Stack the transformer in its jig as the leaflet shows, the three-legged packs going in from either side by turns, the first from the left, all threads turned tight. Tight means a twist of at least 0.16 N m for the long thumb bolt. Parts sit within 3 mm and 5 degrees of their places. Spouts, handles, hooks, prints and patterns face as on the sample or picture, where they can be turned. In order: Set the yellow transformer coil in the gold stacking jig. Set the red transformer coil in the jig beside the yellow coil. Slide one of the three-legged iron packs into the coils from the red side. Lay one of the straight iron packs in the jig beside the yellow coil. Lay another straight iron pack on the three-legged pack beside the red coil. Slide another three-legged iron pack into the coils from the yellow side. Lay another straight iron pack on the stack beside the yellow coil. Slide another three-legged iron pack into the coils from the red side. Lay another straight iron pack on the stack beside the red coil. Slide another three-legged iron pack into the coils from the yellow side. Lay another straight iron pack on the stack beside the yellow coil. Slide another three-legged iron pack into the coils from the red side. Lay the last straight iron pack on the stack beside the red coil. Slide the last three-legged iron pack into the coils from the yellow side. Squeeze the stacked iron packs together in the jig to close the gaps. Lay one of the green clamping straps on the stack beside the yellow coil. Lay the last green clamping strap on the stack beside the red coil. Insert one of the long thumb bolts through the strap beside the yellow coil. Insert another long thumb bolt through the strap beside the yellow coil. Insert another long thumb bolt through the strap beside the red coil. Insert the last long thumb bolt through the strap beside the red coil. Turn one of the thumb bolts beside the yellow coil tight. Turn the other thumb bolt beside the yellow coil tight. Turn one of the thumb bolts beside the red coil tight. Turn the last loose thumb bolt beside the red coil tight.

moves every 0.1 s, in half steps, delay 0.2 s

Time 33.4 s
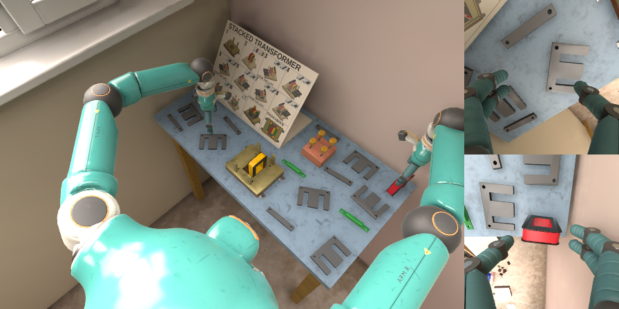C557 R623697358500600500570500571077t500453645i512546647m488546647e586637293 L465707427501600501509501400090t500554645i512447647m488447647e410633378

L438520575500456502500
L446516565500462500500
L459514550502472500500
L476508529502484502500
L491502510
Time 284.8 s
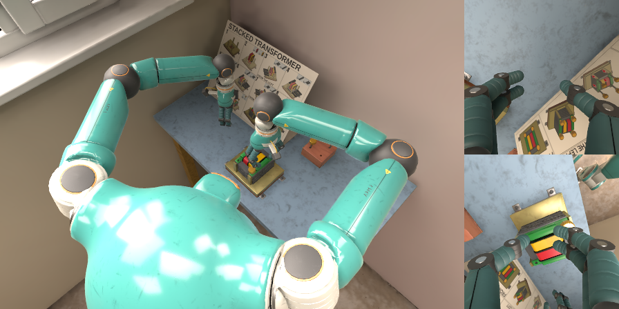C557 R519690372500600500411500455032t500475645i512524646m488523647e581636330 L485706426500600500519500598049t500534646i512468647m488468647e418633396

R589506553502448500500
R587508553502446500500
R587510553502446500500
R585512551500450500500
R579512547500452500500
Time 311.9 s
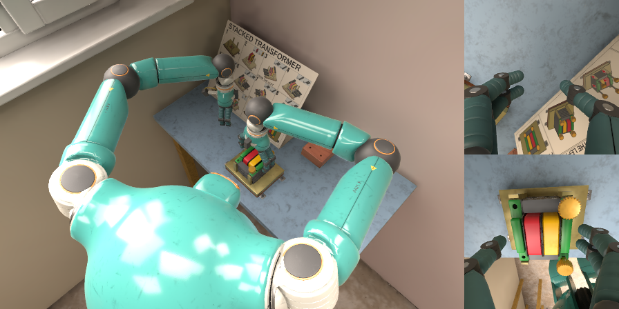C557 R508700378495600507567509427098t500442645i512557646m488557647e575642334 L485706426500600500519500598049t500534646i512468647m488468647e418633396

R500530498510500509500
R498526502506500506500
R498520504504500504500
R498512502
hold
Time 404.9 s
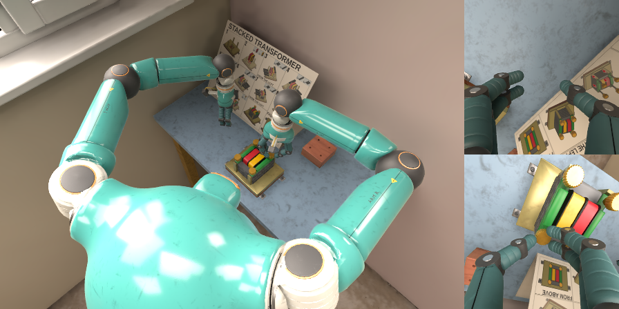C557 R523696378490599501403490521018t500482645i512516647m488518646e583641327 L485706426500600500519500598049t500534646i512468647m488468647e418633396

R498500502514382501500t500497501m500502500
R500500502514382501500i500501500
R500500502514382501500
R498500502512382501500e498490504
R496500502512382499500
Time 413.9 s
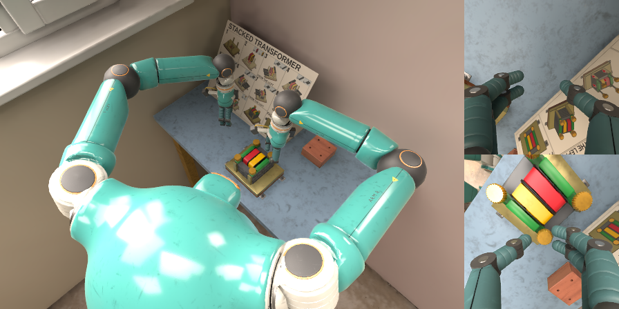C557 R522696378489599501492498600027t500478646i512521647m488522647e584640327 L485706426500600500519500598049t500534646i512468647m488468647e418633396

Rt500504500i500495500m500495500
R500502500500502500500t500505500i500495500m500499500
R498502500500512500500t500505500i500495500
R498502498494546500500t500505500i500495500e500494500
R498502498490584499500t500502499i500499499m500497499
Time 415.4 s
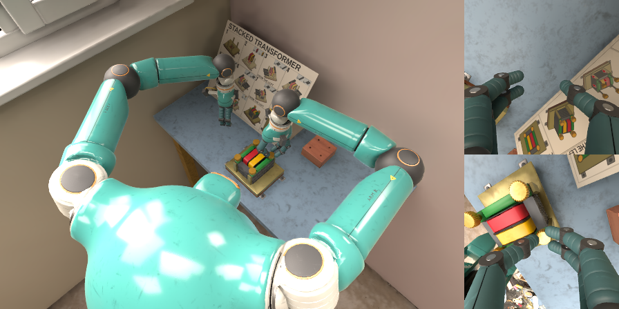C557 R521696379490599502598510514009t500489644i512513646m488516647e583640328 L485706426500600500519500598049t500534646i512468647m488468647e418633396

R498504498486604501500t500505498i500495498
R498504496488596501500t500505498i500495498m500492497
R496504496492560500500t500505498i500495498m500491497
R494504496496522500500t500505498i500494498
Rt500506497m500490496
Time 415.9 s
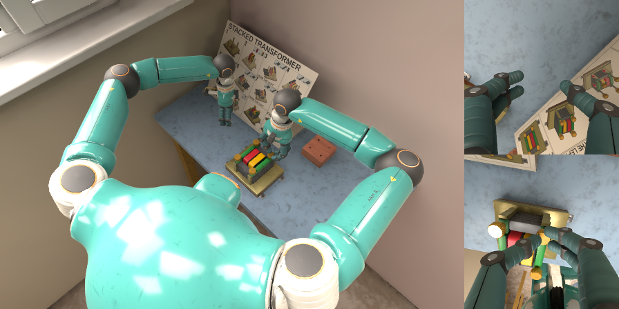C557 R522696379489599502577509437005t500491643i512511646m488516647e583640328 L485706426500600500519500598049t500534646i512468647m488468647e418633396

Rt500507497i500493497
Rm500490496
Rt500502499i500497498m500493497
Rt500494501i500504500m500500499
Rt500488502i500508501m500505500
R494502496t500487503i500509501m500505500
Rt500486503i500510501m500505500
Rt500495501i500508501m500502500
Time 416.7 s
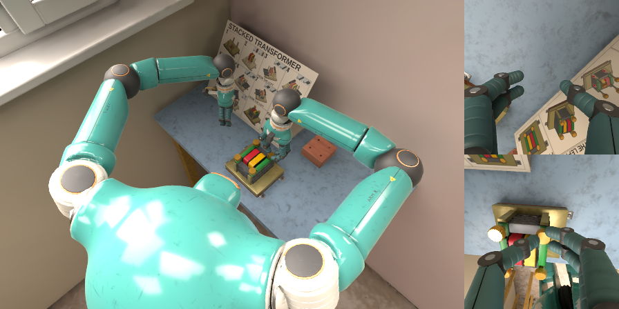C557 R521696379490599501574508434017t500483645i512516646m488518646e582640328 L485706426500600500519500598049t500534646i512468647m488468647e418633396

Rt500499500i500504501
Rt500500499i500501500m500501500
R500500500500496500500t500500499
R500500500500492500500t500499500i500499500
R500500500502492500500
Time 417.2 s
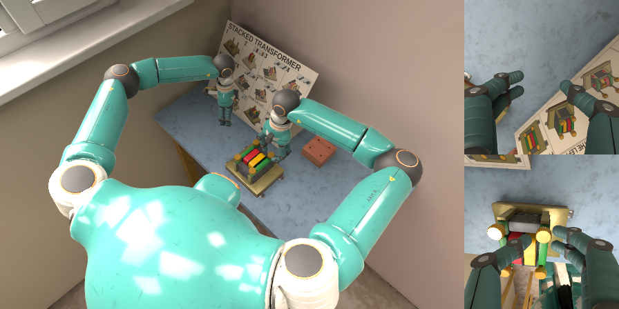C557 R521696379490599501575508435027t500478645i512522647m488521646e582641328 L485706426500600500519500598049t500534646i512468647m488468647e418633396

R500498500502494500500
R500498500500502500500t500504499i500497499m500497499
R500500500498510500500t500502500i500498500m500499500
R500506502492508494500t500504499i500496499m500497499
R500510502489504487500t500502501i500498501m500498501
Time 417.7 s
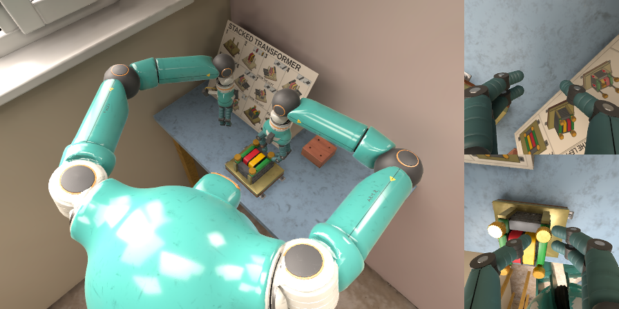C557 R521696379490599501576509435024t500479645i512520646m488520646e582640328 L485706426500600500519500598049t500534646i512468647m488468647e418633396

R498506502t500504500i500496500m500496500
R500504500498504496500t500503501i500496501
R502506498498506498500t500504501i500499500m500495500
R502506498498506500500
R500502500t500499500m500499500
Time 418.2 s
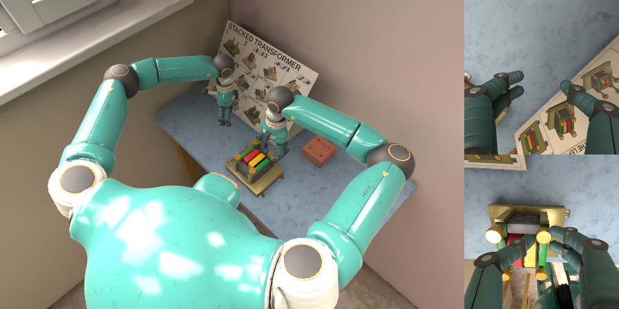C557 R521697379495600496574501432018t500483645i512517647m488517646e579640331 L485706426500600500519500598049t500534646i512468647m488468647e418633396

Rt500512495i500488496m500492497
Rt500523488i500479492m500483493
Rt500531482i500473488m500476489
R500502500500504500500i500475488m500478489
R500502500498532498500i500475488
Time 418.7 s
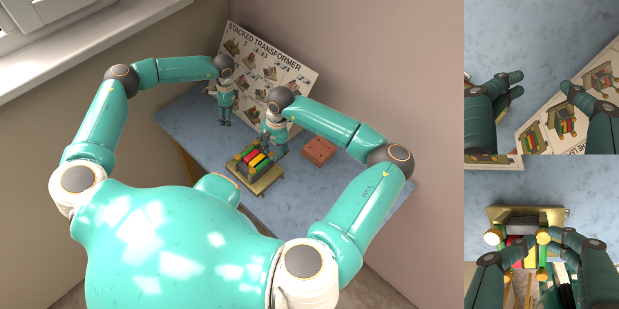C557 R521697379495600496572501431013t500485645i512515646m488514646e579640331 L485706426500600500519500598049t500534646i512468647m488468647e418633396

R500502502496562496500e500494502
R500502500496576496500
R502500500496580496500
R502500500496580496500
R502500500496574496500
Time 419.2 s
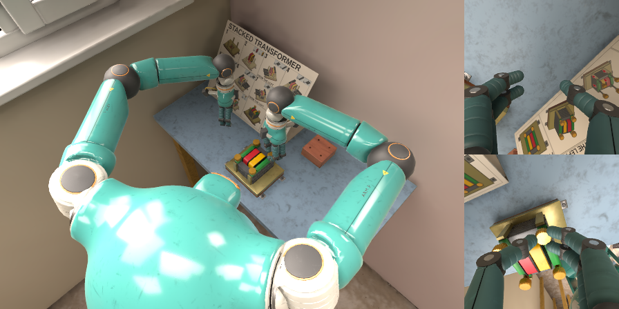C557 R521697379495600496535498406011t500486644i512515646m488513646e579639331 L485706426500600500519500598049t500534646i512468647m488468647e418633396

R500500498498546498500
hold
R500500498498504500500
hold
hold
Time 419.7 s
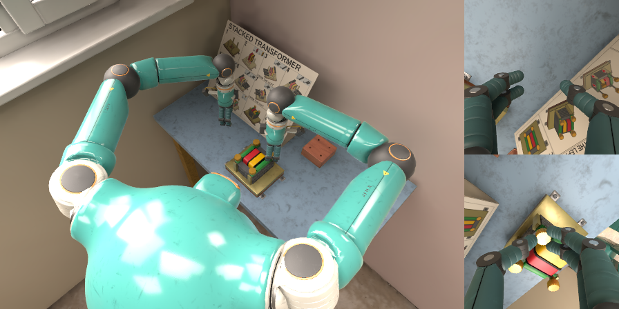C557 R521697379495600496493496400011t500486644i512515646m488513646e579639331 L485706426500600500519500598049t500534646i512468647m488468647e418633396

R500500498500496500500t500522489i500481492m500483492
R500500498502494500500t500508497i500493498m500494498
R500498498504494504500t500499500i500501500m500501500
R500498498506486506500t500498500i500502500m500502500
R498498498508448506500t500497500i500503500m500503500
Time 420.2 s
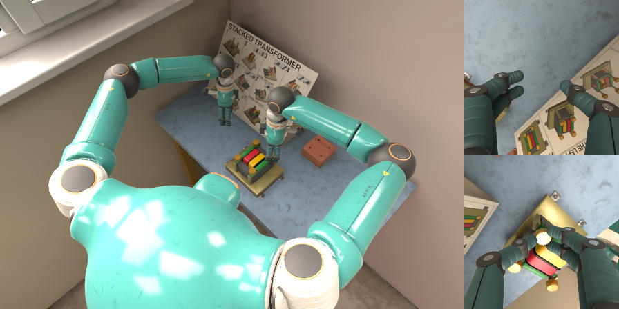C557 R521697379494600497496497400014t500484645i512516647m488514646e580640330 L485706426500600500519500598049t500534646i512468647m488468647e418633396

R498498498508406504500
R498498500508388502500m500502500
R498500500508394502500t500503501i500495500m500497501
R498502500502436498500
R498504500496480494500t500504501i500499500
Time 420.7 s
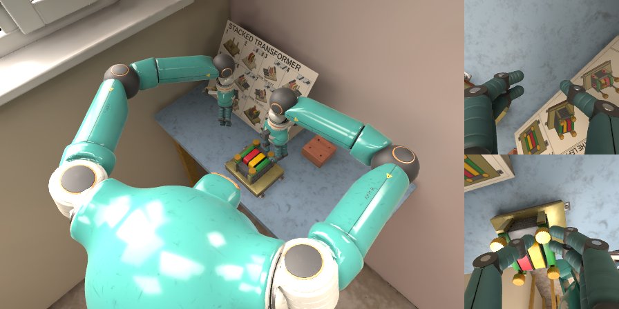C557 R521697379492600498568504426019t500482645i512519647m488517646e581640330 L485706426500600500519500598049t500534646i512468647m488468647e418633396

R498504502496500496500t500501500i500497499m500499500
R498504502498506498500t500512495i500488496m500491496
Rt500522488i500478491m500482491
R500502500t500530482i500472486m500475487
Ri500473487m500476489
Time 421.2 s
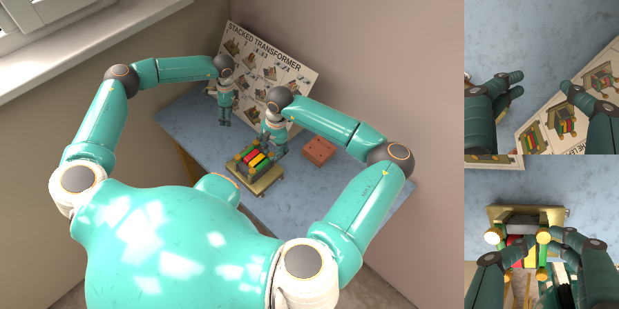C557 R521697379496600496573500431013t500485645i512517647m488514646e579639331 L485706426500600500519500598049t500534646i512468647m488468647e418633396

hold
R500500500500506500500t500523488i500477490m500482492
R502502500498532500500t500519491i500480492m500485494
R502502502496562498500t500521490i500479491m500483493
R502502502496576496500t500524487i500477489m500480491
R502502500496580496500t500527485i500475488m500478489
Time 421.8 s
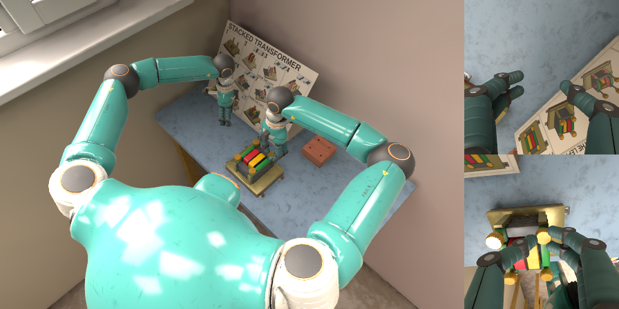C557 R521697379495600495555499416012t500486644i512516647m488514646e579639331 L485706426500600500519500598049t500534646i512468647m488468647e418633396

R502502500496580496500t500528484i500474488m500477489
R504502500496576496500i500474487
R502502500496548496500
R502500498498518498500
hold
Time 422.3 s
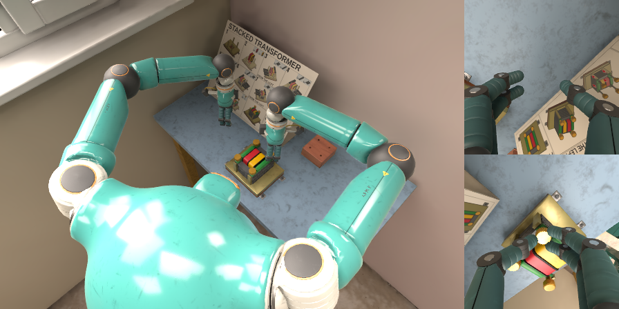C557 R521697379495600496496496400011t500486644i512516647m488512646e579640331 L485706426500600500519500598049t500534646i512468647m488468647e418633396

hold
R502502498500500500500t500522489i500479491m500483493
R502500498500496500500t500508497i500493498m500494498
R502498498502494504500t500499500i500501500m500501500
R502498498506488506500t500498500i500502500m500502500
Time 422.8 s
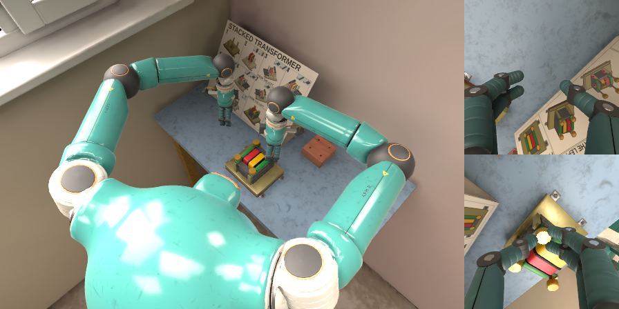C557 R521697379495600497495496400011t500486644i512516647m488513646e579640331 L485706426500600500519500598049t500534646i512468647m488468647e418633396

R500498498508450506500t500497500i500503500m500503500
R500498498508408504500i500503500
R498498500508390502500m500503500
R498500500508394502500t500499501i500494500m500497501
R498502500502434498500
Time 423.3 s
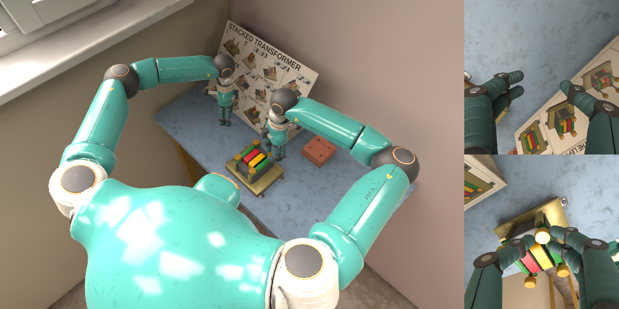C557 R521697379492600498552503415019t500482645i512520647m488516646e581640330 L485706426500600500519500598049t500534646i512468647m488468647e418633396

R498504500496480494500i500493499m500499500
R498502502496502496500t500506498i500494497m500497498
Rt500518492i500486493m500488494
R498502502500504500500t500528485i500477489m500479490
Rt500528484i500475488m500478489
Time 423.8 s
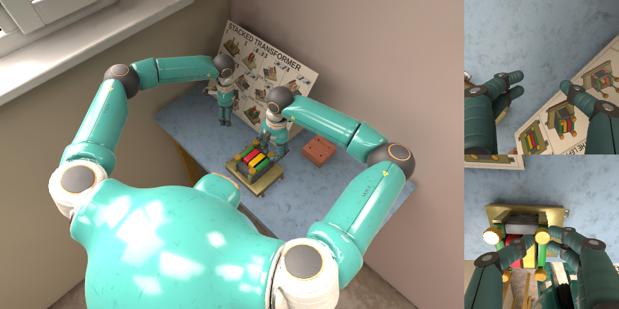C557 R521697379495600495573500432014t500484645i512516647m488513646e579640331 L485706426500600500519500598049t500534646i512468647m488468647e418633396

Rt500527485i500474488m500478490
hold
R500500502500506500500t500525487i500475488m500480491
R500500502498532498500t500526485i500474487m500479490
R500500502498562496500t500526486
R502500502496576496500i500474488
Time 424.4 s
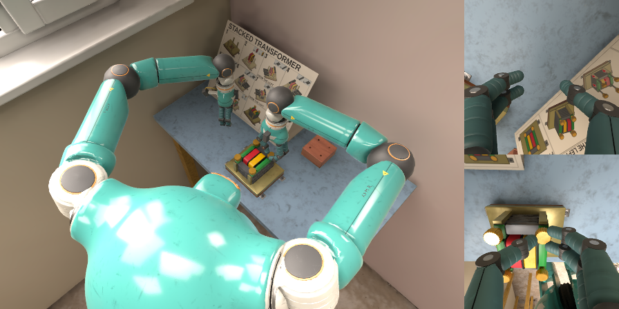C557 R521697379495600495569500428011t500486644i512515646m488512645e579640331 L485706426500600500519500598049t500534646i512468647m488468647e418633396

R502502502496580498500
R502502500496582496500
R500502500496576496500
R500502500496548498500i500477488m500477488
R498502500498520498500
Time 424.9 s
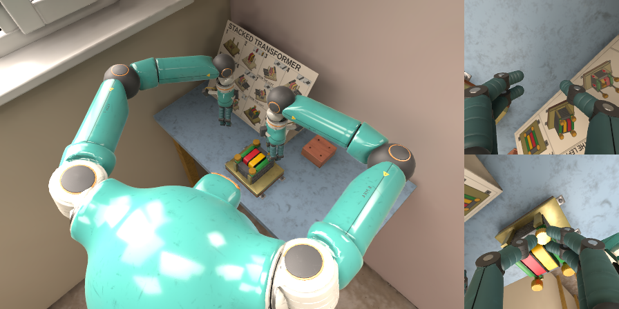C557 R521697379495600496507497400010t500486643i512514646m488513646e580640331 L485706426500600500519500598049t500534646i512468647m488468647e418633396

hold
hold
Rt500520491i500482492m500482492
Rt500507498i500494498m500493498
Rt500499500i500501500m500501500
Rt500498500i500502500m500502500
